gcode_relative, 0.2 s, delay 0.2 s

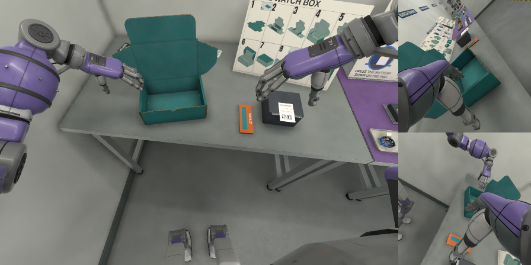R 344 -237 1091, -2 -3 -100, 29 96 -3, 96, tips 15 -12 123, 21 105 125, 4 107 126, -12 107 122. L 535 208 976, 17 -8 -98, 0 100 -9, 96, tips 15 12 123, 21 -105 124, 4 -106 125, -12 -107 122. Base. Head -6 60. Camera 103 -7 1388, 50 -5 -87, -10 -99 0

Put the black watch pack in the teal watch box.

T2 G91 G1 X-1.3 Y15.4 Z2.8 A0.5 B1.6 C4.8 S96.0
